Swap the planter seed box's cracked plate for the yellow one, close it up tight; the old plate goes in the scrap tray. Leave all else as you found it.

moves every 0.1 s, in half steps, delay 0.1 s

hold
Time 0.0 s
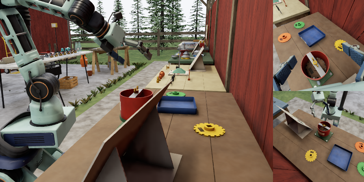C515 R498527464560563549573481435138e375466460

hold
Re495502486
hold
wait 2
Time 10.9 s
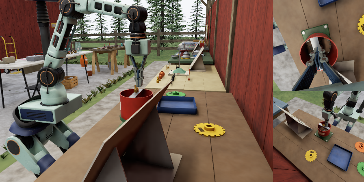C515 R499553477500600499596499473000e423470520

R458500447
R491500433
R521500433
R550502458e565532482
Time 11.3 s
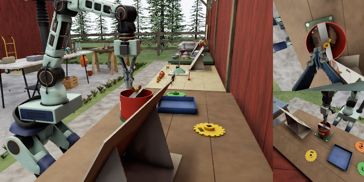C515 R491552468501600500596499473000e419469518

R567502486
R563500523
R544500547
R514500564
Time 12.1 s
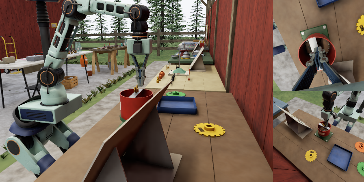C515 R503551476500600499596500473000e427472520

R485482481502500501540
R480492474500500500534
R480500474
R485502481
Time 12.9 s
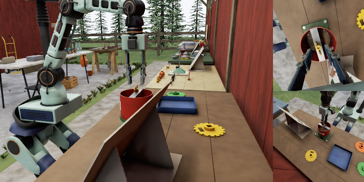C515 R498548470500600500596500473042e425471518

hold
hold
hold
R502506501500494500500
R502512501501488498500
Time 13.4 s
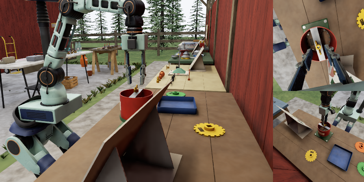C515 R498548469500600500596500474042e424471518

R500520500501486498500
R500526500500488500500
R499530502
R500528500
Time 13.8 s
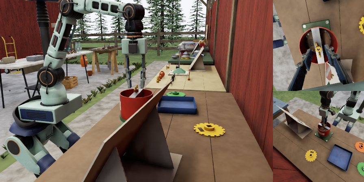C515 R498553470500600500598500483042e425471518

R500516500
hold
hold
R500498500500500500460
R500498500500500500460
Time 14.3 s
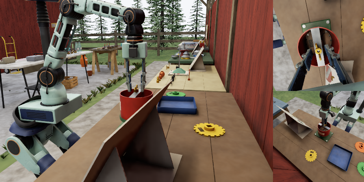C515 R498555470500600500598500483042e425471518

R500500500500500500460
R500500500500500500466
hold
hold
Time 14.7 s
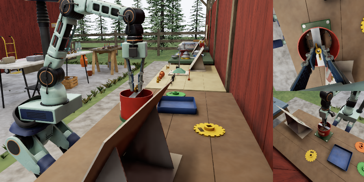C515 R498555470500600500598500483020e425471518

hold
hold
R498482499
R496466495
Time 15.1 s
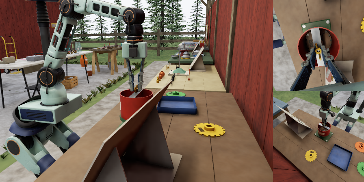C515 R498555470500600500598500483019e425471518

R486464476
R474478455500502500500
R460500431500504500500
R451520416500504500500
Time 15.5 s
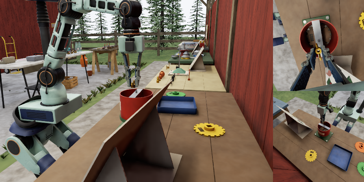C515 R494549463500600500598500482019e424471516

R449534410500504500500
R449544410500504500500
R451552414500504500500
R452562418497504500500
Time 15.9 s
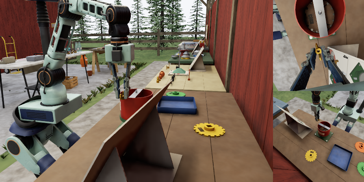C515 R483557443500600501598500479019e425473509

R461574432497504500500
R467588444497504500500
R478598460498504499500
R487602475498504499500
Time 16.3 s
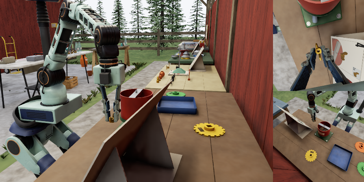C515 R475574429500600500597500476019e429477501

R493594487
R496576495499504502500
R500556500
R502538501
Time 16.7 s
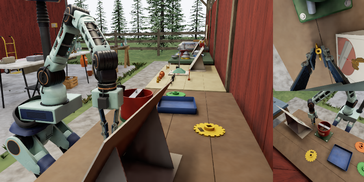C515 R473593426500600500596501473019e435483495

R500518500
hold
hold
R500502500500500500515
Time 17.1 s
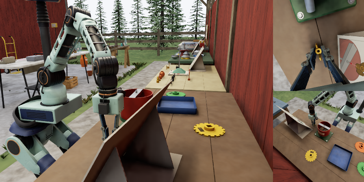C515 R473597426500600500596500473019e436484494

hold
hold
hold
R500488500
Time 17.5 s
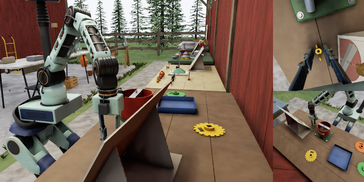C515 R473597426500600500596500473034e436484494

R500466500
R502436501500500500516
R502412504
R505398509
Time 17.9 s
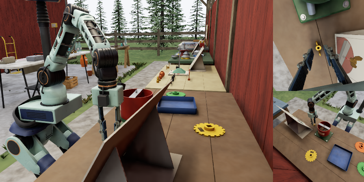C515 R474587426500600500596500473041e434482496

R508392519
R519400535
R531410552
R540426566
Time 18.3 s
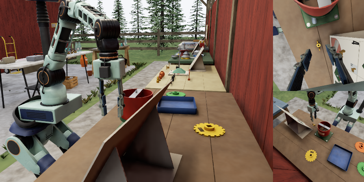C515 R477565432500600500596500473050e428476502

R546440578
R551454588
R555464593
R555474593
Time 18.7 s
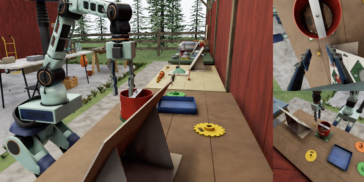C515 R487552450500600499596500473050e425472510

R554482590501500498500
R544492574
R529504550
R516510528
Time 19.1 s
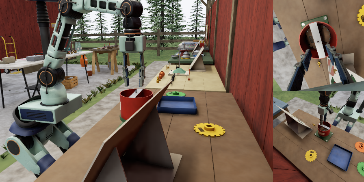C515 R496549467500600499596500473050e424471517

hold
hold
R500500500
hold
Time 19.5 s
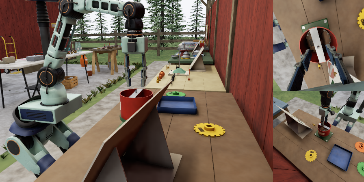C515 R498550469500600500596500473050e424471518

R500508500
R500520500
R500532500
R500540500
R500538500
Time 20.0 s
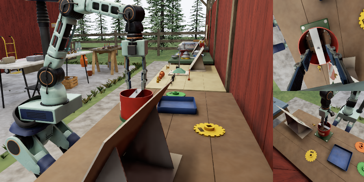C515 R498554470500600500596500473050e425471518

R500530500
R499518502
hold
hold
